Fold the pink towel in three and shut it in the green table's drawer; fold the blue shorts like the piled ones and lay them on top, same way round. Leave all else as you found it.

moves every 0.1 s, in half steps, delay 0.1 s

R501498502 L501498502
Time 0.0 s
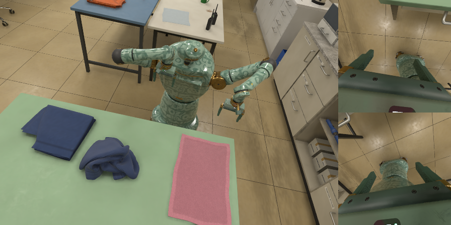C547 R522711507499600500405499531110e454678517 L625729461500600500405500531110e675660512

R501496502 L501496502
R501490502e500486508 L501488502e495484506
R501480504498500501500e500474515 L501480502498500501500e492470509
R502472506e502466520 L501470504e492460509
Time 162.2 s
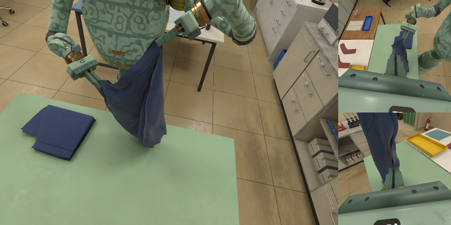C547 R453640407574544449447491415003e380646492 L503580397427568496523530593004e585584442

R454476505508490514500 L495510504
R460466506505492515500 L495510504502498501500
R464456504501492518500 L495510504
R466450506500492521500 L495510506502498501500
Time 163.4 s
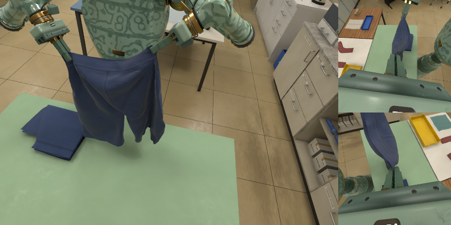C547 R429613411557574464469479407003e352613468 L499587398425566495518528594004e586588444

R468448505499492519500 L495512504502498501500
R468448505499492519500 L495510504
R469450507501494518500 L495508504501498502500
R467450508501494518500e492440486 L497510503
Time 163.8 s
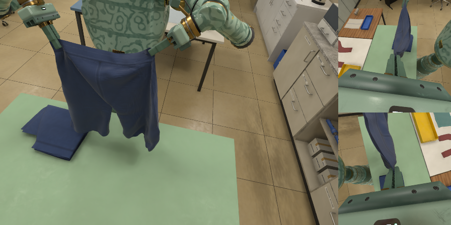C547 R422602412547582468478476406003e348598463 L498590399424565495517526595004e586589445

R471452507501494518500 L497510503502498501500
R482468503500496513500 L497506503
R494488502499498504500
R498498501
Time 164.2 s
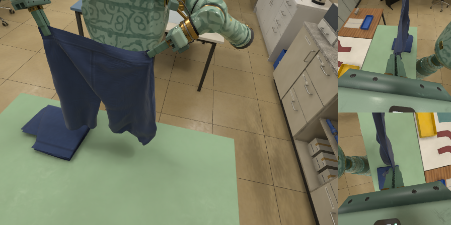C547 R417593413538588470484474405003e346587461 L497592400424565495515525596004e587590445

L501498502
hold
hold
hold
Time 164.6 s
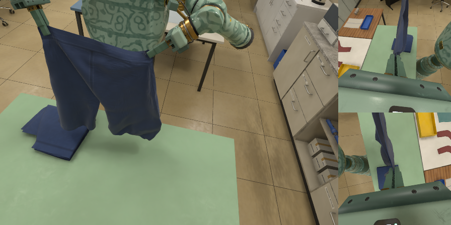C547 R416593413538588470484474405003e346587461 L497592400424565495515525596004e587590445

hold
hold
hold
hold
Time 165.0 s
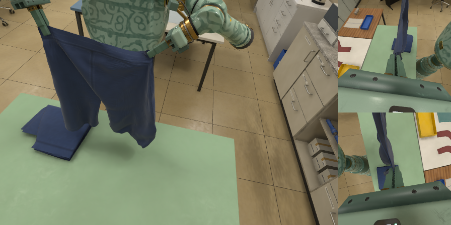C547 R416593413538588470484474405003e346587461 L497592400424565495515525596004e587590445

hold
hold
hold
B499504500
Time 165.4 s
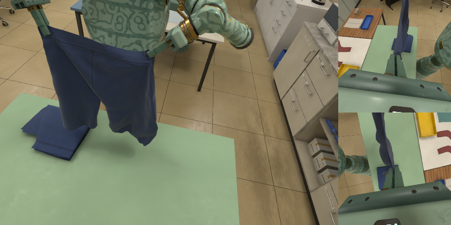C547 R416593413538588470484474405003e346587461 L497592400424565495515525596004e587590445

B498510500
B497516500
B497522500
B496528500
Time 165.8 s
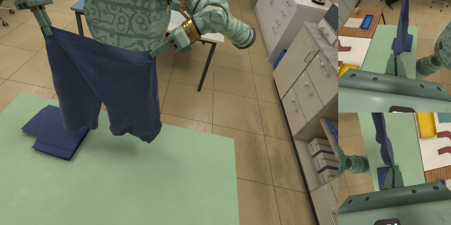C547 R420593413538587470484474405003e350587461 L500592400424565495515525596004e590590445

B494533499
B493537499
B493540500
B493544500
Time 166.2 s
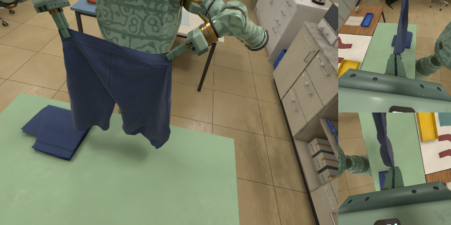C547 R434593413538588470484474405003e364587461 L514592400424565495516525596004e604590445

B492546499
B492546499
B492547500
B492546500
